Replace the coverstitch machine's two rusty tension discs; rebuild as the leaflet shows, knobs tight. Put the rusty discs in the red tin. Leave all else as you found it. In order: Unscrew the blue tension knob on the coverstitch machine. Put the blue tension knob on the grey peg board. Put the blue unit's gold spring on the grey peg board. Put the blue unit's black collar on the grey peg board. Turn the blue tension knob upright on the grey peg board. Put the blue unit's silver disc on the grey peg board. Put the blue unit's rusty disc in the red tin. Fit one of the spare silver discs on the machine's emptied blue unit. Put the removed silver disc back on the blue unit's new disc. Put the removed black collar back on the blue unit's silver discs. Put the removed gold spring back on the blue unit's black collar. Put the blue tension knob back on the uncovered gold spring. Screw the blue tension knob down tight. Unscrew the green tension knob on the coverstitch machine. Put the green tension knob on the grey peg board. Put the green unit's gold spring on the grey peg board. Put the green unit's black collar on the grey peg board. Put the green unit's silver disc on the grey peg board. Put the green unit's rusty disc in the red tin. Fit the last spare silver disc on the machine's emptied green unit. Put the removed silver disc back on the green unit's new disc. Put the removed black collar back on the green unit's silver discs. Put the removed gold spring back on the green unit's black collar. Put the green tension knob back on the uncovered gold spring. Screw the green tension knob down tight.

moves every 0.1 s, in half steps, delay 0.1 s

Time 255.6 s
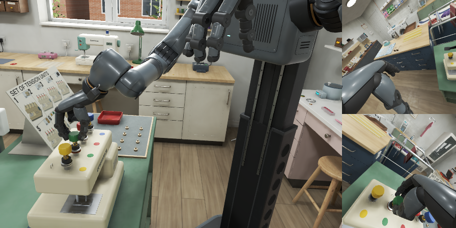C524 R442588405500600500400500498022t516528623i525566624m506567624r487540563e494550492 L523515348500600500578500563096t517513622i529394623m506393625r482393621e620513358

R502496501500382500500t502514496
R503496502500380500500r500500497e455478588
R503496502498380499500
R502496501498384499500
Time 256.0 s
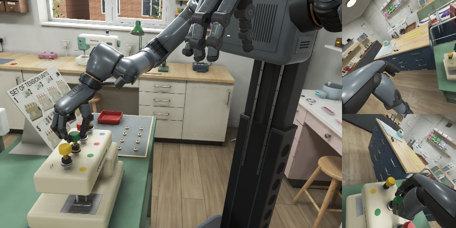C524 R442588405500600501439501421022t517528623i525566624m506567624r487540559e485546510 L523515347500600500578500563096t517513622i529394623m506393625r482393621e620513358

R502496501498392499500r500501498
R502496501498396499500
R500496503498398499500
R499496502498398499500t502512497i499493499m500493498r500501499
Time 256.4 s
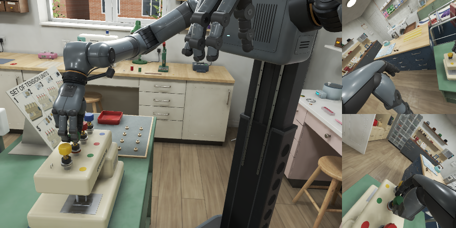C524 R442588406499600501512501401022t516528623i525566624m506567624r487541558e476535509 L523515347500600500577500563096t517513622i529394623m506393625r482393621e620513358

R502496501498404499500t501505499i500497499m500497499
R503496500498414499500t499500500i500501500m500501500r500500501
R503496500501442498500t500499500r500499501
R503496502500478500500t500499500i500502500m500502500
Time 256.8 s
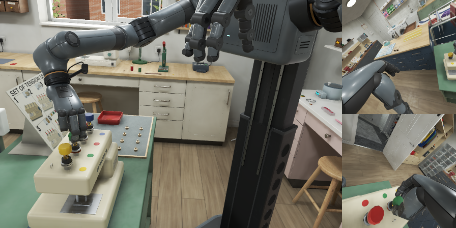C524 R442587406501600499566499425025t516525624i525567624m506568625r487541558e475527492 L523515347501600500577500563096t517513622i529394623m506393625r482393621e620513358

R500498500502526501500t500499500i500503500m500503500
R498500499502566501500t500498499i500504500m500504500 L500498503
R500500497500588500500e507546585 L500498503
R500500500498598499500t500499499e522558576 L499498504
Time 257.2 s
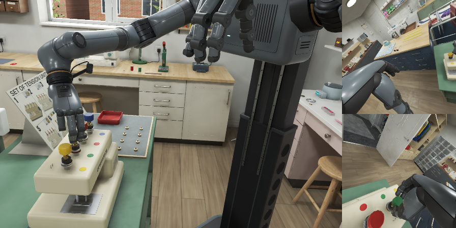C524 R442587406500600501525501403032t517523623i526571624m506572625r487541558e475532503 L523515348500600500577500563096t517513622i529394623m506393625r482393621e620513358

R500500500498604499500t500499500i500501500r500500502
R498498499499606502500t500499501i500501500r500499505
R502500494499606502500t500499501i500501500r500499506 L502502497
R502500494499610502500i500501500r500500506
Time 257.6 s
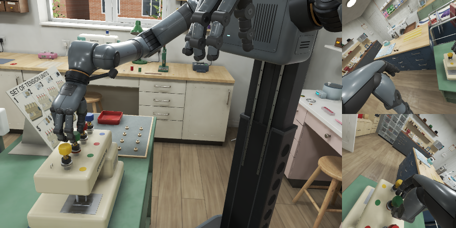C524 R442587406501600501459501409034t516522623i526572624m506572625r487540562e482543512 L523515348500600500578500563096t517513622i529394623m506393625r482393621e620513358

R500500497499616502500 L501500498
R498500499499620502500
R497502500502620501500r500500501
R498500499502620501500
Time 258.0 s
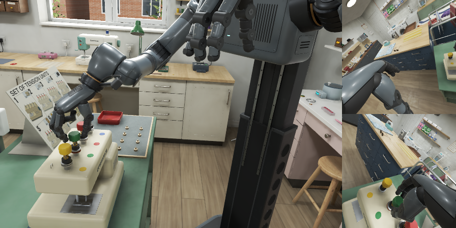C524 R442587405502600499404502472034t517521624i526572624m506572625r487540566e492551498 L523515348500600500577500563096t517513622i529394623m506393625r482393621e620513358

R498500499502616501500t500504500i500497500m500496500r500500501e528480393
R500498500503602502500t500505500i500496500m500495500
R499498502503580502500t500505500m500495500
R502500501502544501500t500504500i500496500m500495500
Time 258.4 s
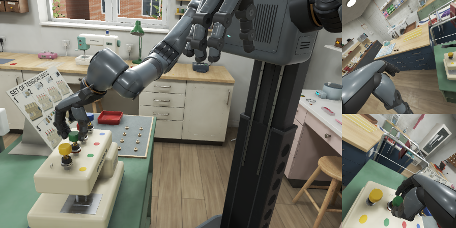C524 R441587405501600499410501544026t517526624i526569624m506568625r487540567e498546478 L523515347500600500577500563096t517513622i529394623m506393625r482393621e620513358

Rt500501500i500496500m500500499
R501498506502502501500t500499500i500496500m500500499 L499498504
R500498503t501505499i500499500m500497499r500500499 L500500503
R500500500502490501500t501510498i500498499m500494499r500500497
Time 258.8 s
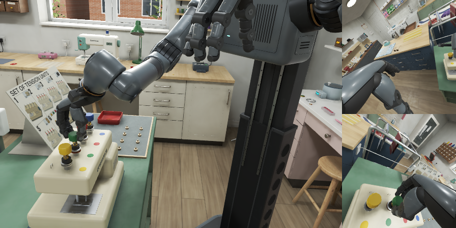C524 R441587405500600500413501550025t517525624i525567625m506568624r487540567e498545476 L523515348500600500577500563096t517513622i529394623m506393625r482393621e620514358

R502500497500456500500t501514497i500497499m500493499
R501498498499422502500t501511498i500496499m500495499r500500497e474530582 L500498500
R501498498497398500500t501511497i500495499m500494498r500500497 L499498502
R500498500500388500500t501512496i500494498m500493497r500500497
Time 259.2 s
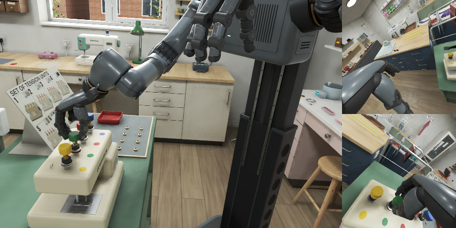C524 R442587405500600500400500502023t516528624i525567625m506567625r487541563e494550491 L523515347500600500578500563096t517513622i529394623m506393625r482393621e620513358

R502498501500382500500t502514496m500492497r500500497e461498602
R503498500500380500500r500500497
R503496500498380499500t501514496
R502496501498384499500r500501497
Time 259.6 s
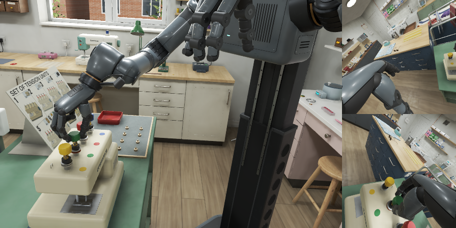C524 R442588406500600501435501424022t517528623i525567624m506567624r487541559e485546509 L523515347500600500578500563096t517513622i529394623m506393625r482393621e620513358

R502496501497390500500
R502496501498396499500
R502496501500398497500r500501499
R500496500500398497500t501513497
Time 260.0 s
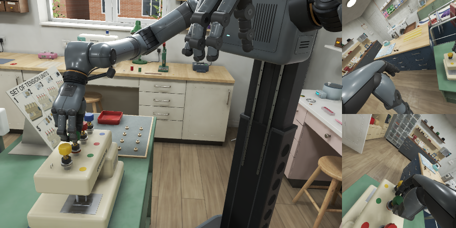C524 R442588406500600501509501400022t516528623i525567624m506567624r487542557e476535509 L523515347500600500577500563096t517513622i529394623m506393625r482393621e620513358

R502496501498402499500t501506499i500497500m500496499
R503498500498410499500t500500499i500501500m500501500r500499500
R502498501500436500500t500499500 L500500500
R503498502500472500500t500499500i500502500m500502500
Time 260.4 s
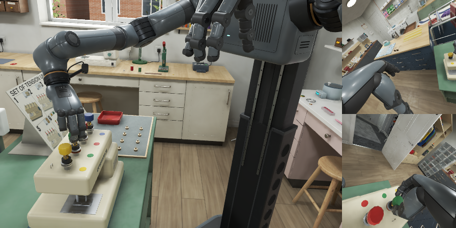C524 R442587406501600500566499425025t516525623i525568624m506567625r487541557e475527492 L523515347501600500577500563096t517513622i529394623m506393625r482393621e620513358

R502498501502516501500t500499500i500503500m500503500 L500498503
R500498500502558501500t500498500i500504500m500504500
R498498499500586500500i500502500
R500500500498598499500e518556583
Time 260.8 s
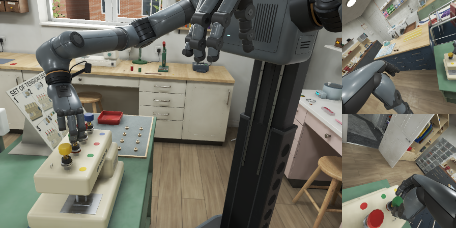C524 R442587406500600501537501407031t516523623i526571624m506571625r487541557e475531502 L523515347500600500577500563096t517513622i529394623m506393625r482393621e620513358

R501500498497602500500t500499500m500501500r500499504 L502500501
R501498496499604502500t500498500i500501500r500499505e535556541 L504500498
R502498494499604502500r500500507
R501500496499610502500r500500506
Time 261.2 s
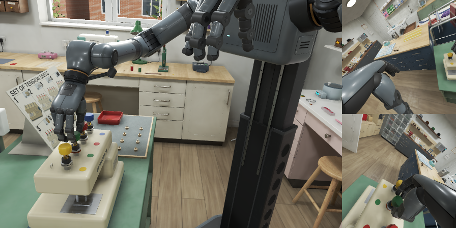C524 R442587406501600501463501407033t516522623i526572624m506572625r487540562e482543511 L523515348500600500578500563096t517513622i529394623m506393625r482393621e620513358

R500500497499616502500
R498500499499620502500r500500503
R498502499499620502500
R498500499502620501500
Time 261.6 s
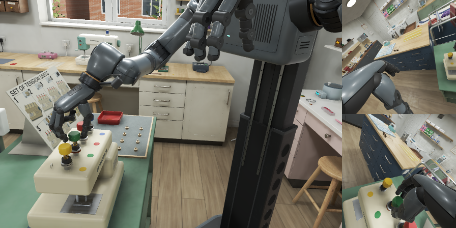C524 R441587405502600499405501468034t516521623i526572624m506572625r487540567e492551499 L523515348500600500577500563096t517513622i529394623m506393625r482393621e620513358

R498500499502618501500t500502500i500499500m500497500e527478395
R500498500503606502500t500505500i500497500m500495500
R499498502503586502500m500495500
R502500501502550501500t500504500i500497500m500495500
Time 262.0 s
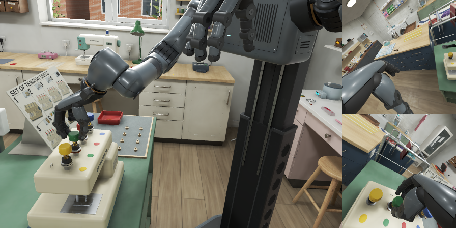C524 R441587405501600499409501542027t516525623i526570624m506568625r487540567e498546479 L523515347500600500577500563096t517513622i529394623m506393625r482393621e620513358

R500498503502518501500t500504500i500497500m500495500 L499500502
Rt500498500i500497500m500499499
Ri500497500m500500499
R500500503500494500500i500497500
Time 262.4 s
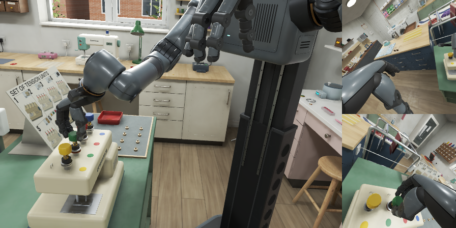C524 R441587405500600500413501549026t516524624i525567624m506567624r487540567e498544476 L523515347500600500577500563096t517513622i529394623m506393625r482393621e620513358

R500500500500464500500t501504499i500501500m500498499
R502500497500428500500t501509499i500499500m500496499r500500498e474528572
R504498498499402502500t501511498i500497499m500495499r500500497
R503498500499388502500t501510498m500494498 L500498503
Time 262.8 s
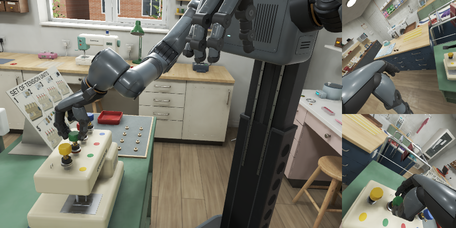C524 R441587405500600500400500506023t517527623i525567624m506567624r487541565e494549490 L523515347500600500578500563096t517513622i529394623m506393625r482393621e620514358

R502498501500384500500t501511498i500495499m500492498r500500497
R502498501500382500500t500512497m500492497r500500497e456484594
R502498501498382499500t500514496i500494498m500491497
R502498501498382499500r500500497
